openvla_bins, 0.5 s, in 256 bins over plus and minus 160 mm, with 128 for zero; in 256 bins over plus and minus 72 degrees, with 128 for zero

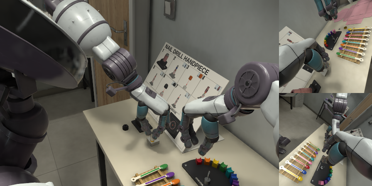R 149 133 628, 0 86 51, -55 -42 72, 17, tips 21 39 153, 34 77 155, 9 77 154. L 44 130 821, -2 87 50, -98 -11 16, 3, tips 22 -45 153, 34 -69 155, 9 -68 154. Camera 628, 1 -86 -51

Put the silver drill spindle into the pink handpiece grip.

128 128 128 128 128 128 37 128 128 128 128 128 128 128 128 128 110 42 170 129 104 114 0 128 127 128 128 129 127 127 129 128
